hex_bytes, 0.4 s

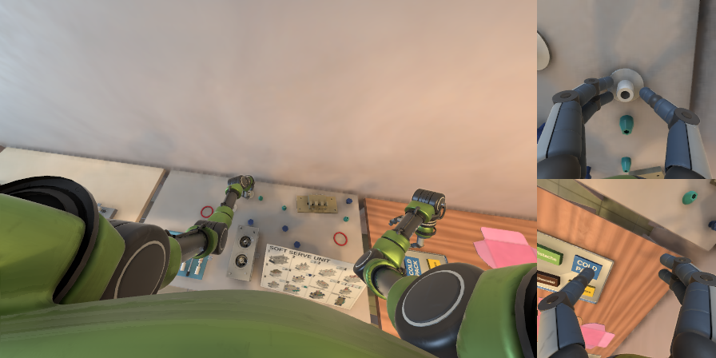R 603 825 198, 0 100 0, -35 0 94, 90, tips 0 -55 146, 12 53 147, -12 53 147. L -121 1000 493, 0 100 0, 49 0 87, 35, tips 0 27 145, 12 -26 147, -12 -25 147. Base. Camera 1021, 0 86 51, 100 0 0

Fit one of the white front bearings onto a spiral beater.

800800800800800800485800800800800800800800800800803800806800800800CDF8007BB80180084E801800841801800800800
